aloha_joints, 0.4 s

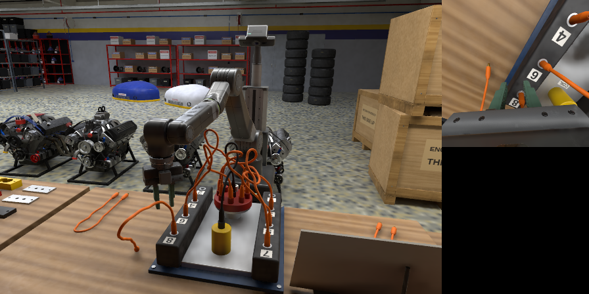R joints 10 52 49 2 77 -45, 701 -171 153, 4 3 -100, -57 82 0, 31. Torso joints 408. Base. Camera 1448 170 577, -93 -21 -29, -22 98 1
[0.175, 0.900, 0.854, 0.037, 1.349, -0.789, 0.28, 0.408, 0.000, 0.000, 0.000]

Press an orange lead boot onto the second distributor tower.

[0.160, 0.951, 0.845, -0.028, 1.369, -0.767, 0.28, 0.408, 0.000, 0.000, 0.000]
